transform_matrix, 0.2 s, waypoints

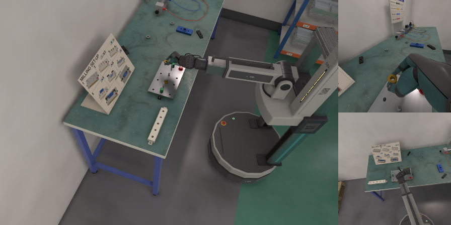R 740 -199 117, 66 -11 -74, -16 -99 0, 5, tips 16 28 122, 16 64 122, 7 32 70, -8 29 64, -17 31 56. Base. Camera 832 1075 1415, -7 -55 -83, -100 1 7
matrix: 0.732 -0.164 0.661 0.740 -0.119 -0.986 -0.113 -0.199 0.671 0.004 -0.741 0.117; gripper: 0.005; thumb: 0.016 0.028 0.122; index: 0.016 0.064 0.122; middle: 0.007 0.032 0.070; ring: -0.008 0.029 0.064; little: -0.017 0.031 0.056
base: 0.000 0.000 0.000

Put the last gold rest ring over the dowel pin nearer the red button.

matrix: 0.735 -0.162 0.658 0.720 -0.120 -0.987 -0.109 -0.169 0.667 0.001 -0.745 0.097; gripper: 0.000; thumb: 0.018 0.045 0.117; index: 0.018 0.050 0.120; middle: 0.007 0.032 0.071; little: -0.017 0.031 0.057
